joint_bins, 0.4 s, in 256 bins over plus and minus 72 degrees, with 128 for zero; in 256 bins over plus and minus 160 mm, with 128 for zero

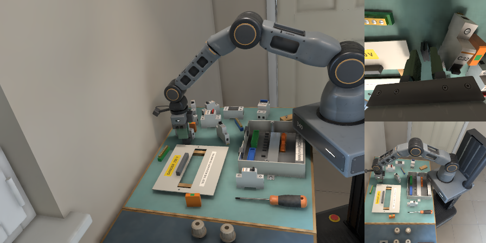R joints 29 60 73 0 48 -8, 549 -275 48, 0 0 -100, -37 -93 0, 21. Torso joints 547. Base. Camera 670 799 703, -10 -87 -49, -97 20 -16

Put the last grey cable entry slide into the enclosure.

128 132 125 128 127 127 57 128 128 128 128
